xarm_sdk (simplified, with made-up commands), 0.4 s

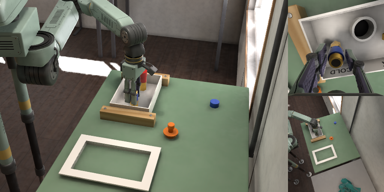R 544 53 64, 0 0 -100, 45 89 0, 41. Base. Camera 555 -1062 827, 2 82 -57, 100 -2 1
arm.set_servo_cartesian([543.8, 53.4, 64.3, -180.0, 0.1, 153.5])
arm.set_gripper_position(287)
base.move(0.0, 0.0, 0.0)

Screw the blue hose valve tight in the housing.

arm.set_servo_cartesian([543.6, 53.8, 64.0, -180.0, 0.0, 208.5])
base.move(0.1, 0.0, 0.0)
